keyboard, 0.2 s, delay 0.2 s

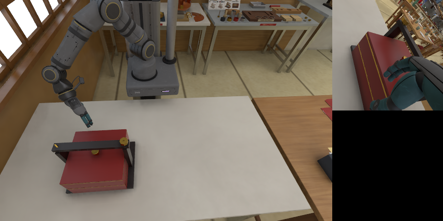R -326 593 430, 0 100 0, 64 0 -77, 49, tips 12 9 105, 20 70 105, 6 70 105. Base. Camera 754, 3 77 64, 100 -4 0

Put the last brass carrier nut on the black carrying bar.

> a14 f37 s7 q11
